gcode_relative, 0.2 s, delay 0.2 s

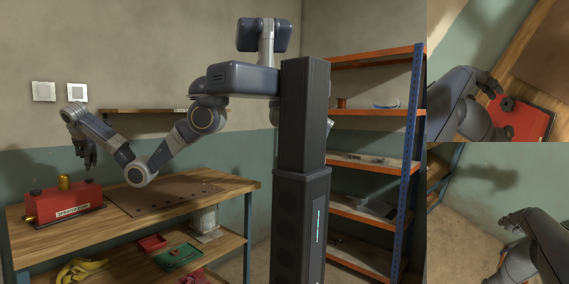R 231 -662 114, 0 0 -100, 100 0 0, 96, tips 15 -12 123, 21 106 124, 4 106 125, -13 107 122, -28 104 102. L 553 418 178, 1 1 -100, -89 46 -1, 50, tips 15 -14 124, 24 -80 126, 7 -79 125, -10 -41 64, -22 -40 58. Base. Camera -487 698 398, 74 -66 -13, -67 -74 0

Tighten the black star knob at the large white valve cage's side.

T2 G91 G1 X-12.1 Y-0.1 Z3.3 A0.1 B-0.3 C7.9 S50.0
T2 M100 (ring) 0.0 1.0 -0.4
T2 M100 (little) -0.8 1.1 0.4
